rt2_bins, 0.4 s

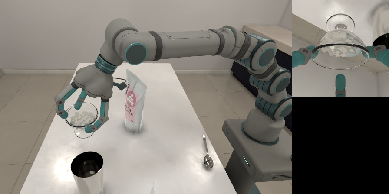R 837 150 260, 53 9 -84, -5 100 8, 82, tips 0 -60 179, 50 31 179, -28 17 174. Camera 687 632 647, -11 -83 -55, -99 10 5

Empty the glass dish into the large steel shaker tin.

0 128 129 128 128 128 128 163 128 128 128 128 128 128 128 128 128
